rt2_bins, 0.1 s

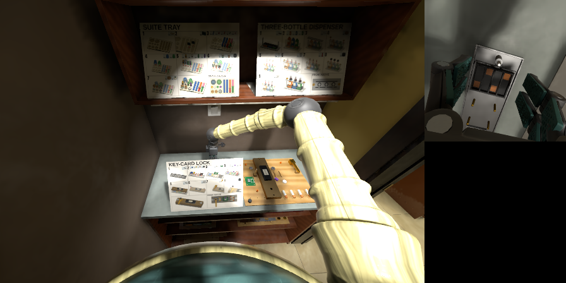R 824 -41 78, 1 0 -100, -100 0 -1, 77. Base. Camera 134 -3 845, 76 -4 -65, -5 -100 0

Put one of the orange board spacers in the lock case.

0 128 110 129 128 129 128 170 128 128 128
